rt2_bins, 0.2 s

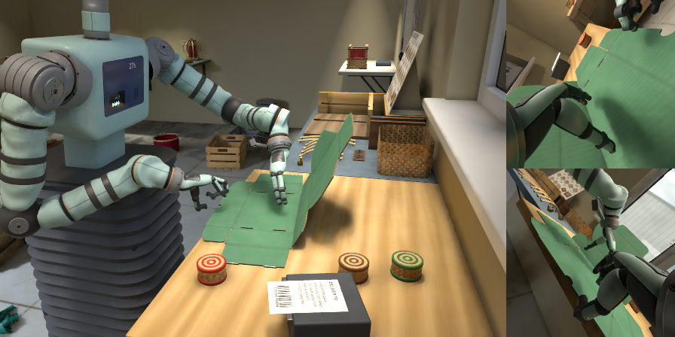R 346 -33 824, 41 21 -89, 79 41 46, 30, tips 13 10 91, 13 69 91, 5 37 63. L 507 34 838, 21 2 -98, -15 99 -2, 80, tips 13 7 104, 18 -86 105, 4 -86 105. Base. Camera 702 -930 1279, -25 90 -35, 96 26 -2

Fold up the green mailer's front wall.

0 127 132 126 129 127 127 159 128 128 128 128 128 128 128 128 128 128 129 122 128 128 128 1 128 128 128 128 128 128 128 128 128 128 128 128
